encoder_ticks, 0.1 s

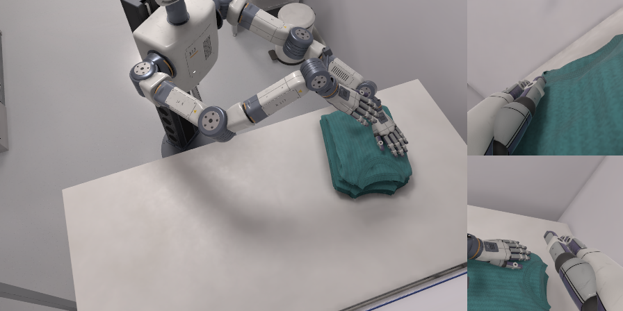R joints 97 10 -64 62 67 -80 34, 693 18 339, 0 14 -99, 95 30 4, 29, tips 56 104 74, 27 143 96, 4 154 102, -18 145 97, -40 123 85. L joints 76 10 -75 18 111 -30 -44, 853 159 50, 31 -16 -94, -83 43 -35, 30, tips 55 -104 75, 27 -143 97, 4 -153 102, -18 -145 97, -40 -123 85. Torso joints 635. Base. Camera 810 -722 1333, -29 37 -89, 83 56 -4
3149,2165,1315,2754,2815,1142,2434,29,56,104,74,27,143,96,4,154,102,-18,145,97,-40,123,85,2909,2166,1189,2248,3314,1708,1542,30,55,-104,75,27,-143,97,4,-153,102,-18,-145,97,-40,-123,85,635,0,0,2048

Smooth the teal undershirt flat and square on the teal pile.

3149,2165,1315,2754,2815,1143,2435,30,56,104,74,27,143,96,4,153,103,-18,144,98,-40,123,85,2907,2159,1193,2239,3316,1710,1534,30,55,-104,75,27,-143,97,4,-153,103,-18,-145,97,-40,-123,85,635,0,0,2048
